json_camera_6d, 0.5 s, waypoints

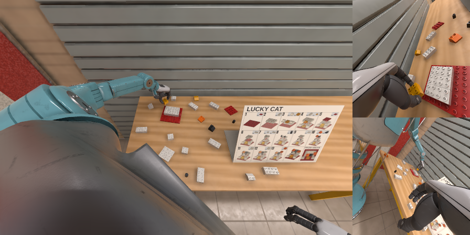R 371 335 384, -10 49 86, -57 -74 36, 60, tips 15 10 125, 21 84 126, 4 85 125. L -72 -112 833, -1 61 79, -71 55 -43, 15, tips 15 -25 124, 15 -67 126, 7 -44 66. Base. Head 45 52. Camera 660, 0 -61 -79
{"right": {"position": [0.371, 0.335, 0.384], "rotation": [-0.819, 0.454, -0.351, -0.565, -0.743, 0.359], "gripper": 0.060, "thumb": [0.015, 0.010, 0.125], "index": [0.021, 0.084, 0.126], "middle": [0.004, 0.085, 0.125]}, "left": {"position": [-0.072, -0.112, 0.833], "rotation": [0.701, 0.566, -0.434, -0.713, 0.550, -0.434], "gripper": 0.015, "thumb": [0.015, -0.025, 0.124], "index": [0.015, -0.067, 0.126], "middle": [0.007, -0.044, 0.066]}, "base": [0.000, 0.000, 0.000], "head": [0.786, 0.908]}

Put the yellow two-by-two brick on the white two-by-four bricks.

{"right": {"position": [0.371, 0.335, 0.383], "rotation": [-0.819, 0.454, -0.351, -0.565, -0.743, 0.359], "gripper": 0.060, "thumb": [0.015, 0.009, 0.125], "index": [0.021, 0.084, 0.126], "middle": [0.004, 0.085, 0.125]}, "left": {"position": [-0.046, -0.057, 0.787], "rotation": [0.036, 0.789, -0.613, -0.999, 0.025, -0.026], "gripper": 0.000, "thumb": [0.016, -0.035, 0.122], "index": [0.016, -0.057, 0.123], "middle": [0.007, -0.045, 0.062]}, "base": [0.000, 0.000, 0.000], "head": [0.785, 0.909]}
